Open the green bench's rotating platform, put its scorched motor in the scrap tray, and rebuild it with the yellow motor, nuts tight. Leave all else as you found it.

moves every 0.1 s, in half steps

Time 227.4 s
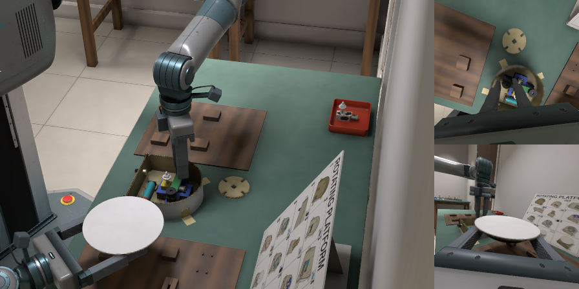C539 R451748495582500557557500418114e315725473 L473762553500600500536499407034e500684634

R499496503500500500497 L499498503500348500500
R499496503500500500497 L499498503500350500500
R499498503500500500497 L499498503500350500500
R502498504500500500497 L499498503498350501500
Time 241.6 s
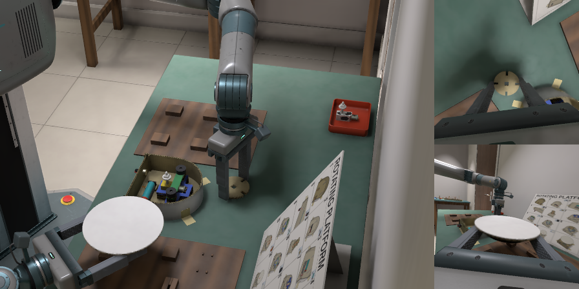C539 R451748495582500557557500418114e315724474 L503773551500600500441500419070e501692635

R502498504500500500497
R502498504498500501497
R499498503498500501497 L499494503
R499496503500500500497 L499488503500498500500
R499496503500500500497 L499468503500494500500
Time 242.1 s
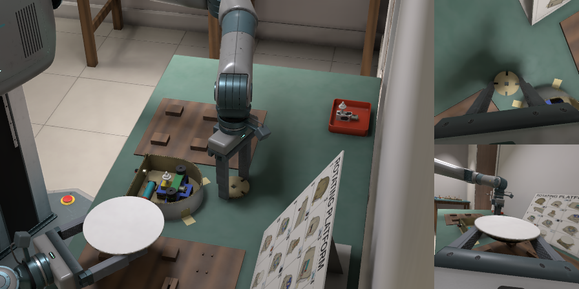C539 R451748495582500557557500418114e315724473 L503773551500600500442500419070e501692635

R499496503499500498497 L499444503500486500500
R499498503499500498497 L499418503500478500500
R499498503500500500497 L498398501500472500500
R499498503500500500497 L484398500500470500500
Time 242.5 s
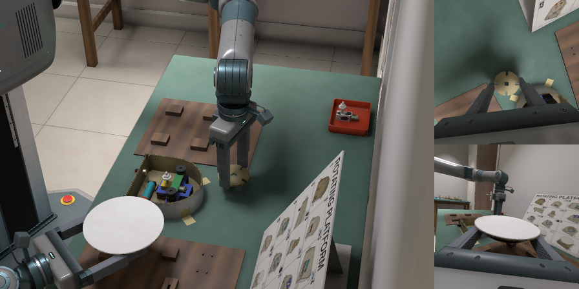C539 R451748495582500557557500418114e315725474 L503762551500600500450500413070e501686636

R499498503500500500497 L464410497500468500500
R499498503500500500497 L430436493500466500500
R499498503500500500497 L396460486500466500500e487468477
R499496503500500500497 L371482482500466500500e483476466
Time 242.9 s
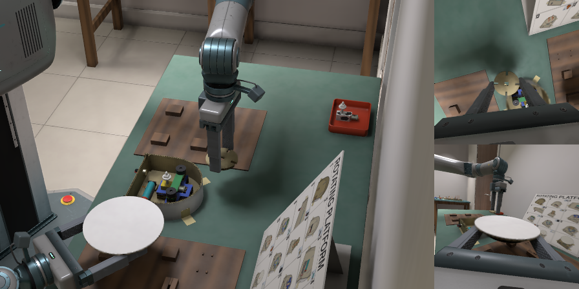C539 R451748495582500557557500418114e315725474 L494750549500600500467500406070e500679634

R499496503500500500497 L357492481500466500500
R499496503500500500497 L362502482500466500500
R499498503500500500497 L378506485498468501500
R499498503500500500497 L410512490499474503500
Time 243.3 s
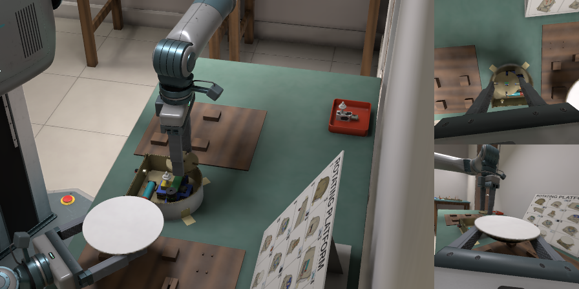C539 R451748495582500557557500418114e315725474 L472750546501600500485500401070e496676627

R500498504498500501497 L445514496499482503500
R502498504498500501497 L475510500501488502500
R502498504500500500497
R499498503500500500497
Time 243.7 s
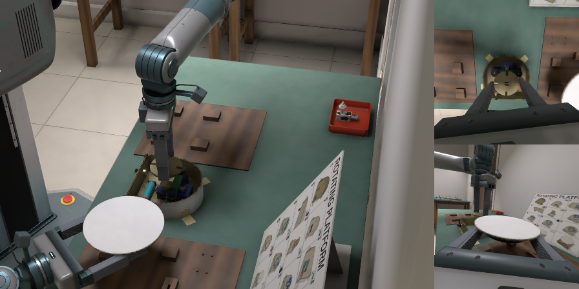C539 R451748495582500557557500418114e315724473 L466752545500600500494500400070e495677624

R499498503500500500497
R498496501500500500497
R499496503500500500497 L499498503
R499496503500500500497
R499498503499500498497
R499498503499500498497
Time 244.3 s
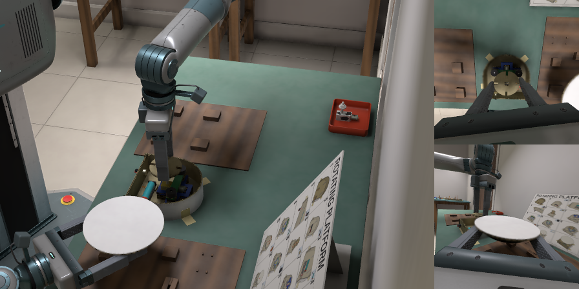C539 R451748495582500557557500418114e315725474 L465752545500600500494500400070e495677624

R499498503500500500497
R499496503500500500497 L499500503
R499496503500500500497 L499502503
R499498503500500500497 L499508503
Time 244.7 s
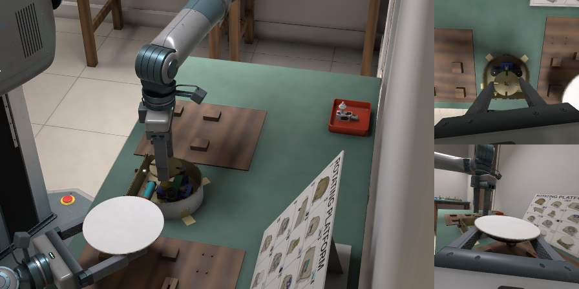C539 R451748495582500557557500418114e315725474 L465752545500600500494500400070e495677624

R499498503500500500497 L499514503
R499498503500500500497 L499520503
R499498503500500500497 L499522503
R500498504500500500497 L499520503
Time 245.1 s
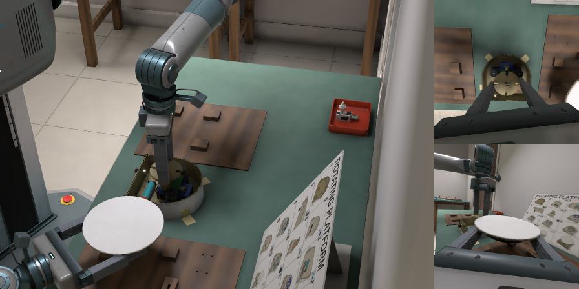C539 R451748495582500557557500418114e315725474 L465755545500600500494500400070e495679624

R499498503500500500497 L499514503
R499496503498500501497 L499508503
R499496503498500501497 L499504503
R499496503500500500497
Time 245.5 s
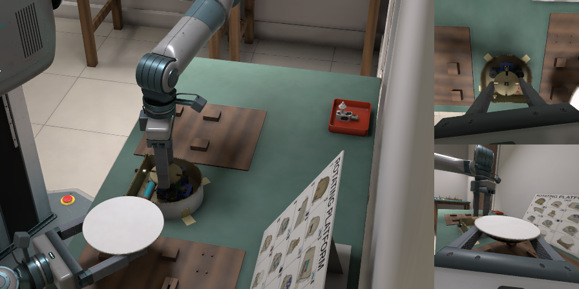C539 R451748495582500557557500418114e315724474 L465757545500600500494500400070e495680624

R500498504500500500497
R499498503500500500497
R501498502500500500497
R499498503500500500497
R499498503500500500497
R499498503499500498497
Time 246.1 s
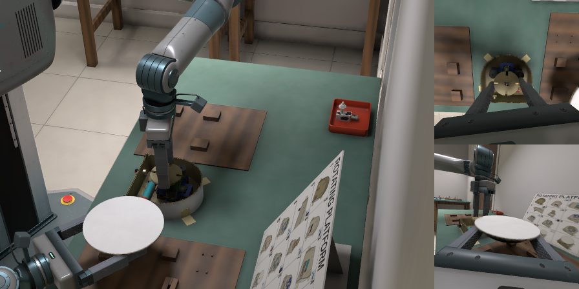C539 R451748495582500557557500418114e315725474 L465758545500600500494500400070e495680624

R499496503499500498497 L499500503
R499496503500500500497 L499502503
R499496503500500500497 L499504503
R499498503500500500497 L499504503
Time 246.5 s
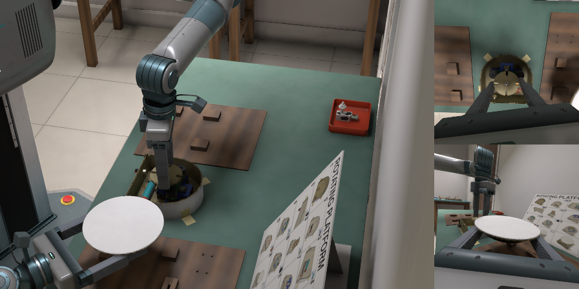C539 R451748495582500557557500418114e315725474 L465758545500600500494500400070e495680624

R499498503500500500497 L499502503498500501513
R499498503500500500497
R501498502500500500497
R500498504500500500497e508494498
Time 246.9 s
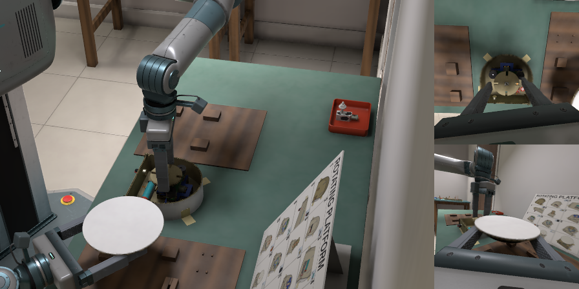C539 R451748495582500557557500418114e315725474 L465759545500600500494500400083e496681624

R499496503500500500497e508496498
R499496503498500501497e504494498
R499498503498500501497e504500500
R499498503500500500497e504502500
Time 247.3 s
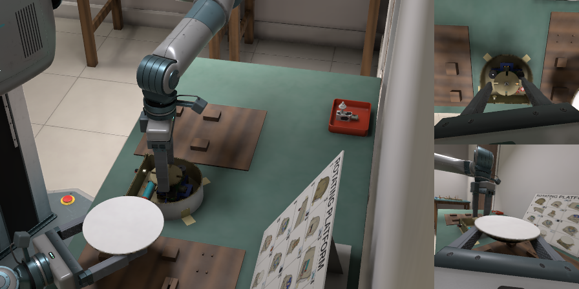C539 R451748495582500557557500418114e315724473 L465759545500600500494500400083e496681624

R499498503500500500497
R499498503500500500497
R499496503500500500497
R500498504500500500497 L499494503
R500498504500500500497 L499486503
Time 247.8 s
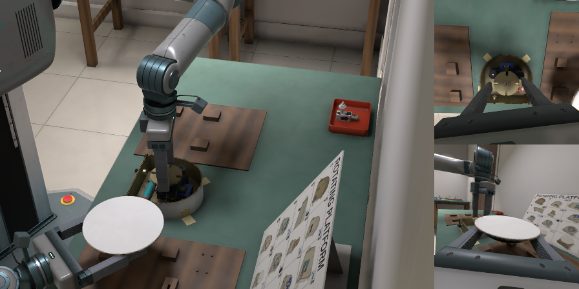C539 R451748495582500557557500418114e315724473 L465759545500600500494500400083e496681624

R501498502500500500497 L500472504
R501498502499500498497 L502444508
R500498504499500498497 L503416514500500500540
R502496512 L505398522500500500540e499440519
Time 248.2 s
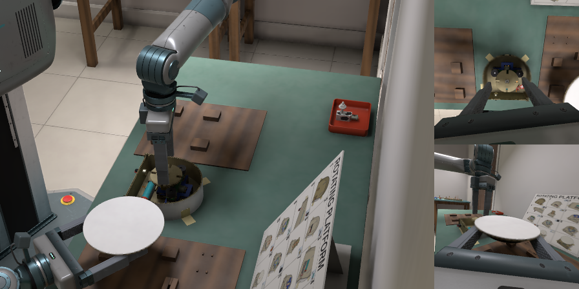C539 R451748495582500557557500418114e316724473 L466751545500600500494499400101e496677625

R506496524498500501497 L507396528500500500527
R515496551498500501497 L506414527
R525498578500500500497 L505440522
R534498602500500500497
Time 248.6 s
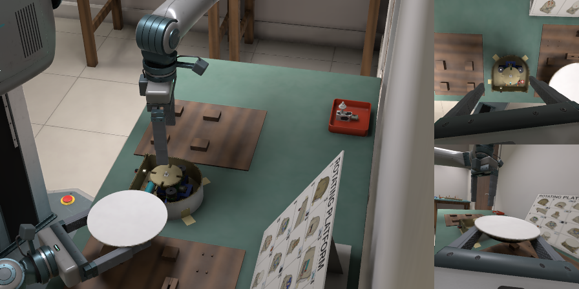C539 R453748501582500557557500418114e316725474 L467737549500600499494499400128e496668630

R538496618500500500497 L501486506
R542494630500500500497e538526506 L500494504
R542496634500500500497e548528508
R542496634500500500497
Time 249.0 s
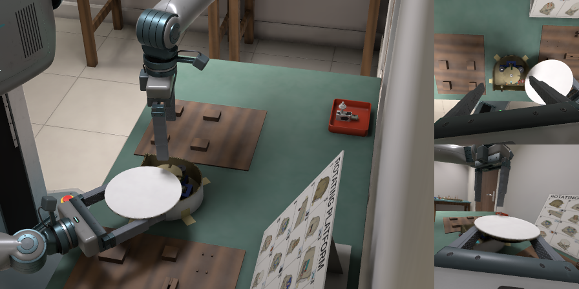C539 R460748521582500557557500418114e321729475 L467735550500600500494500400128e496667630

R540498631500500500497
R537502621500500500497
R533506605
R525512578
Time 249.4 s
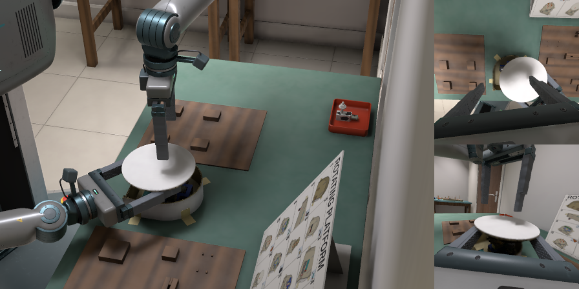C539 R466748540582500557557500418114e330736478 L467735550500600500494500400128e496667630

R515518551
R507518526
R502514512
hold
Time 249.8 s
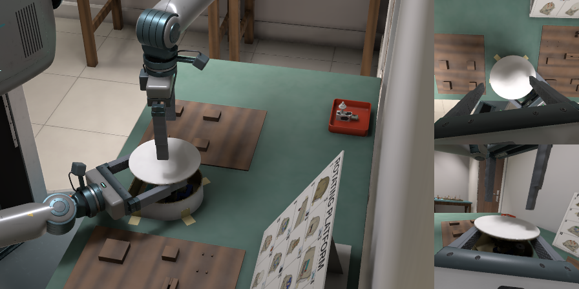C539 R468751546582500557557500418114e333740480 L467735550500600500494500400128e496667630

hold
hold
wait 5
R498502501
R498506501
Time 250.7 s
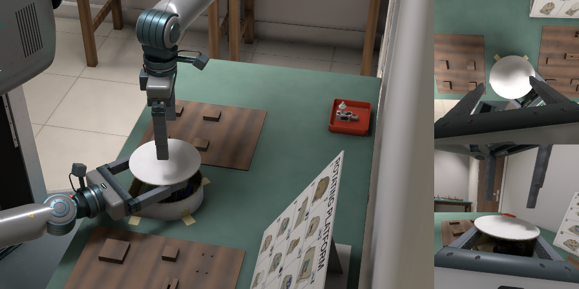C539 R468752546582500557557500418114e333741480 L467735550500600500494500400128e496667630

R498512501
R496514502
R499512503
R499508503
